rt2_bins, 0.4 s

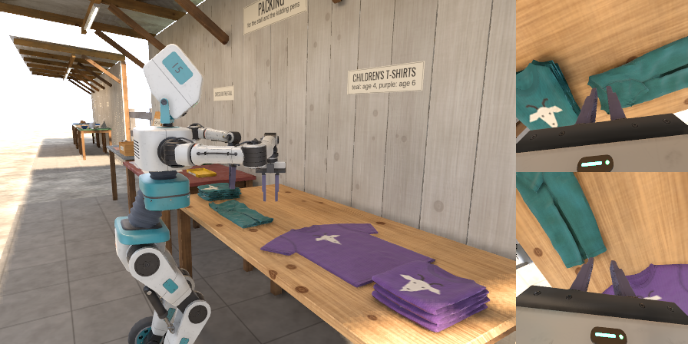R 458 -226 117, 0 -1 -100, 88 -47 1, 40. L 422 146 102, -6 0 -100, -14 -99 1, 22. Base. Camera -250 -1566 506, 43 89 -18, 90 -43 0

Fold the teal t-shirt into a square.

0 128 128 128 128 128 128 175 140 132 124 129 129 155 210 128 128 128
